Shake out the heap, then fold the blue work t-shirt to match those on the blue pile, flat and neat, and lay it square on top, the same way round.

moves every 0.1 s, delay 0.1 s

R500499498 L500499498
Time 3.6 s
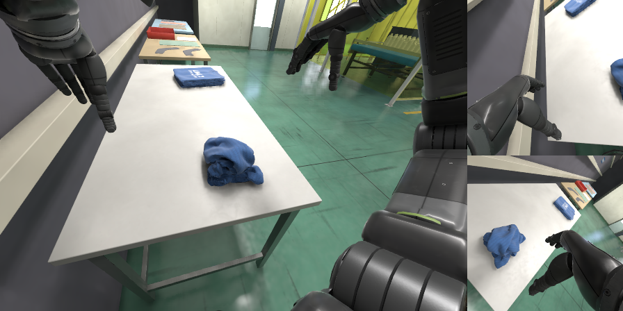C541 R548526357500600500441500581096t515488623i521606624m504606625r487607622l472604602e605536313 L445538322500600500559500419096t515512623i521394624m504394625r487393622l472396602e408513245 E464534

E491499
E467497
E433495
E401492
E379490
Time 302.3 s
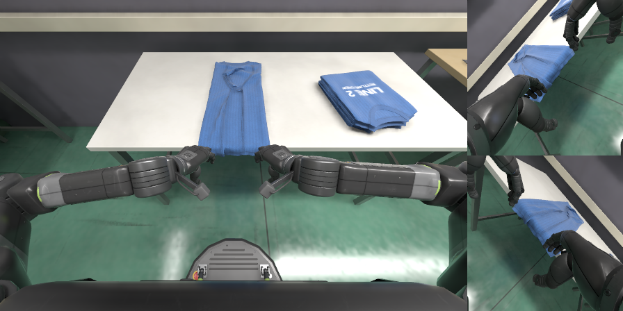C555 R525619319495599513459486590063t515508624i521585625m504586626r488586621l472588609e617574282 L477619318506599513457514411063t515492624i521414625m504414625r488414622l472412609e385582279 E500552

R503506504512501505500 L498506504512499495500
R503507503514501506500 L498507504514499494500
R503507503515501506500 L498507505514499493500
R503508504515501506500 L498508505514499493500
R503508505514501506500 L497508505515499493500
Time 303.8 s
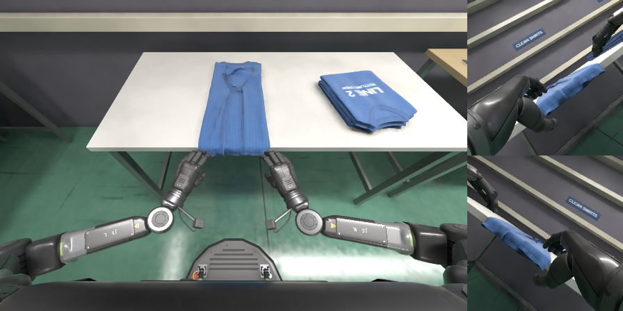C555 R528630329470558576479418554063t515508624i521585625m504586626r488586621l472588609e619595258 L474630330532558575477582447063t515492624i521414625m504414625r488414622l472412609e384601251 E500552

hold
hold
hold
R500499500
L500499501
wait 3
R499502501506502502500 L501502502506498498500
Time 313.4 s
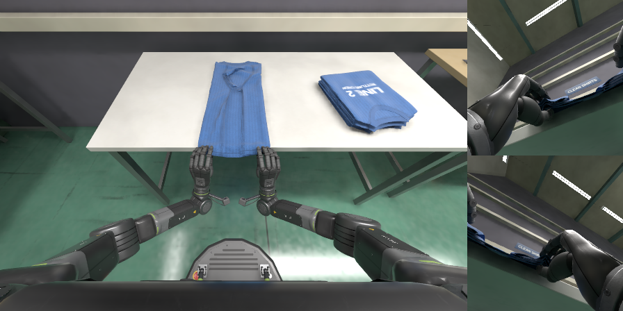C555 R524629345484471595505404472014t516530624i521558626m504559625r488559622l472559609e578618270 L478629345518471594506596529013t515469625i521441626m504441626r488441622l472433610e424620267 E500552

Rt499505500i500494500m500495500r500495500l500495500 L500501500t500495500i500506500m500505500r500505500l500506500
R500500500t500505500i500494499m500495500r500495500l500495500 Lt500494500i500506500m500506500r500505500l500506500
R500501500t500505500i500493498m500495500r500495500l501495500 L500500501t500494500i500506499m500506500r500505500l500506500
R500501501t500506500m500495500r500495500l501496500 L500500501t500493499i500507498m500506499r500505500l501506500
Rt500507500m500494500r500495500 Lt500494499i500505499m500502499r500505500l501508500
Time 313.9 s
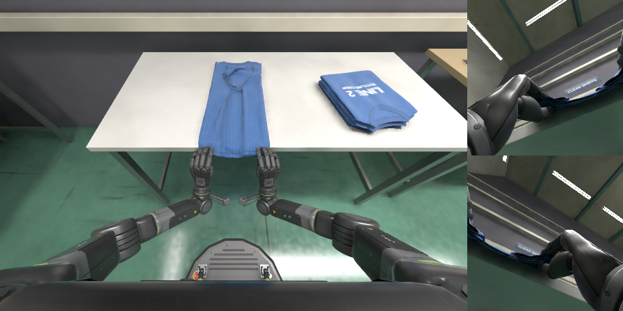C555 R524630345484471595505404472001t515535625i522551625m504552626r488551622l472551609e577618271 L478629346518471594506596529002t515465626i521448626m504448627r488449622l472443610e425620267 E500552

Rt501511497m500497499 L500500500t501478492i499513495m501507496l500507499
Rt503528488i498485494m501492495 Lt504463482i497521490m501511494
Rt505541478i497477489m502488493 Lt506453473i496526487m501514492
Rt506544474i494475487m502486492
hold
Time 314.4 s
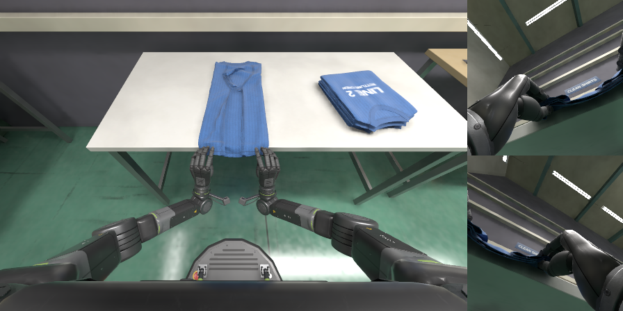C555 R524630345485471595505404472000t515539625i523551626m502548625r488546622l473549609e577618271 L478630346518471594506596529000t516464625i522449626m505449626r488452622l472451609e425620267 E500552

Ri495474487m503488494 Lr500501499
Ri495473486 Lm500515492
Rt506542475m502487493
Rt506543475
Lt506454473i496527486
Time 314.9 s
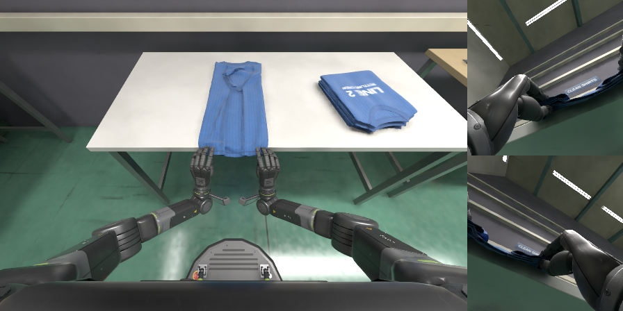C555 R524630345484471595505404472000t516540625i523551626m504549626r488546622l473549609e577618271 L478630346518471594506596529000t516464625i522449626m504450626r487452622l472451609e425620267 E500552

hold
Rm501486492
hold
Rt506543474
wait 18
R500493499494500500500 L500493499494500500500
R500487497488500500500 L500487497488500500500
R500485496486500500500e531491492 L499484495485500501500
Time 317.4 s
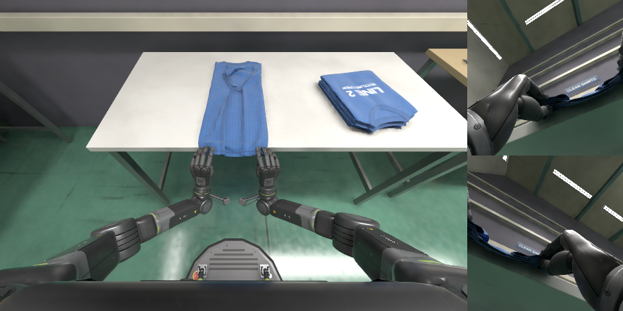C555 R524628345485477596505403478000t515541625i523552626m503549626r488546622l473549609e583617269 L478628346518477596506597523000t516464625i522449626m504450626r487452622l472451609e419620264 E500552

R500485496485500500500e528491493 L500484496485500501500
R500483498485500500500e525491493 L500484498486500500500
R500483499486500500500e522491493 L500483500486500500500
R500483501486500500500 L500483501486500500500
R501482502486500500500 L499482502486500500500
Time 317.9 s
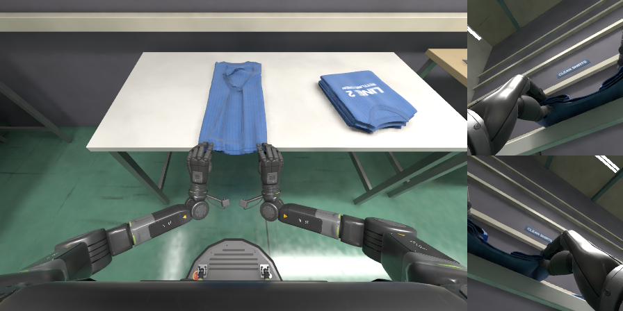C555 R524621344485505599505400505000t515541625i523552626m503549626r488546622l473549609e596612265 L478621345518505598505600494000t516464625i522449626m504450626r487453622l472451609e407617258 E500552

R501481502486500500500 L499482502485500500500
R500483502487500501500 L500483502486500500500
R499490501492499500500 L501489500492500500500
R500496500497500500500
hold
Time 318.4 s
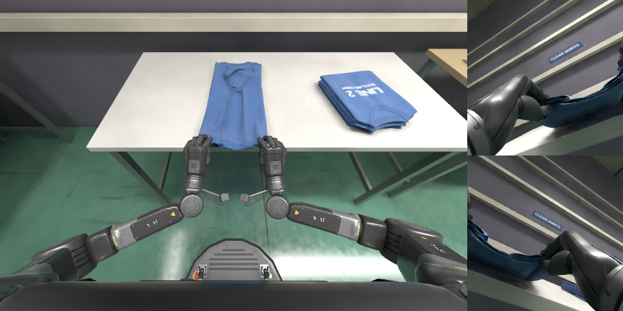C555 R524614345484525596505404526000t516541625i523552626m503549626r488546622l473549609e602609264 L478614346518525595505596473000t516464625i522449626m504450626r487453622l472451609e403615256 E500552

hold
hold
hold
hold
B494500500
B481500500
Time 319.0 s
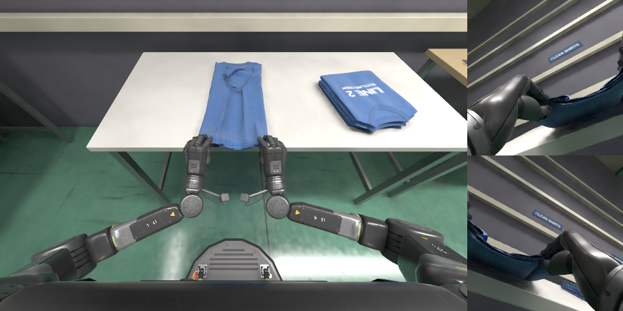C556 R524615345485526595506404527000t516541625i523552626m503549626r488546622l473549609e602609263 L478615346518525595505596473000t516464625i522449626m504450626r487453622l472451609e403615255 E500552

B466500500
B456500500
B453500500
B460500501
B473500501
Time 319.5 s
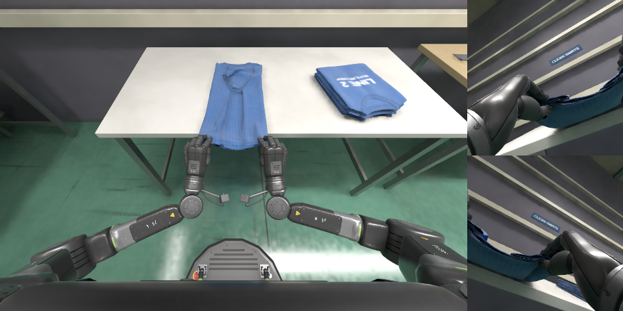C555 R524614346485525596506404526000t516541625i523552626m503549626r488546622l473549609e602609266 L478614346518525595505596474000t516464625i522449626m504450626r487453622l472451609e403615258 E500552

hold
hold
hold
hold
hold
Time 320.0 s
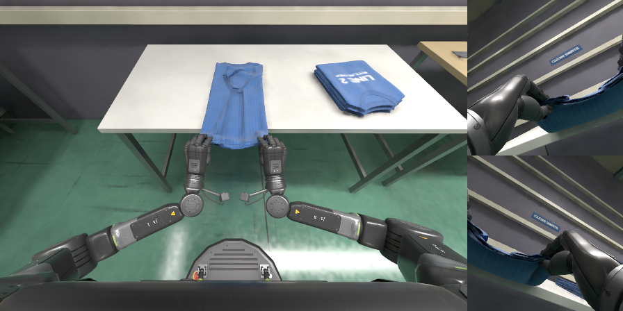C556 R524615345485525596506404527000t516541625i523552626m503549626r488546622l473549609e602609263 L478615346518525595505596473000t516464625i522449626m504450626r487453622l472451609e403615255 E500552

hold
hold
hold
hold
hold
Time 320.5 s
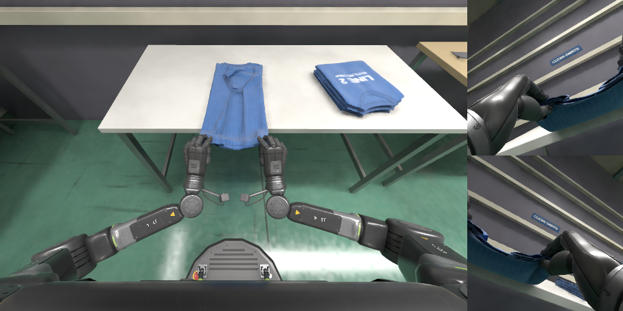C555 R524614345485525596506404526000t516541625i523552626m503549626r488546622l473549609e602609264 L478614346518525595505596474000t516464625i522449626m504450626r487453622l472451609e403615256 E500552

hold
R500491502495500500500 L500491502495500500500
R501483505489500500500 L499483505489500500500
R501479505487500500500 L499479505487500500500
R501479505488500500500 L500480505487500500500
R501480505488500500500 L500480506488500500500
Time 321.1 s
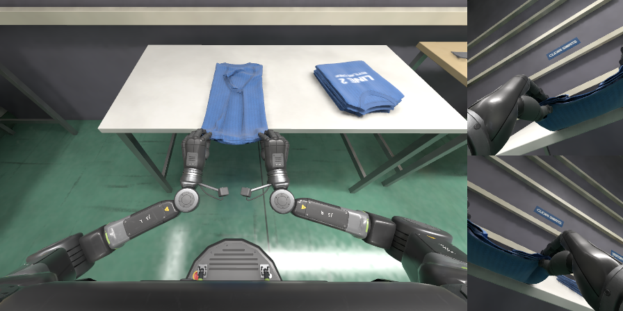C555 R525608347485539591506409540000t516541624i523552626m503549626r488546622l473549609e605606265 L478608348517539590505591459000t516463625i522449626m504450626r488453622l472451609e401614257 E500552

R500480506487500500500 L499480506488501501500
R500480506487500500500e503488515 L499480506487501501500
R501479505488500500500e503486517 L499480506487500500500
R501480506488500500500 L500481506487500500500
R501481507487500500500 L500481506488500500500e501486526
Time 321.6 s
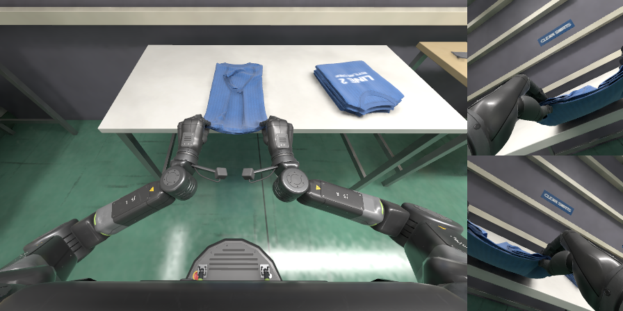C555 R525599350485559579506421560000t516541624i523552626m503549626r488546622l473549609e606600273 L478599351518559578504579439000t516463625i522449626m504450626r488453622l472451609e400609267 E500552

R500481508487500501500 L500481508488500500500
R500481508487500501500 L500482508487500500500
R500482508488500500500 L500482508487500500500
R500482509488500500500 L501481509487500500500
R500482509487500500500 L500482509487500501500
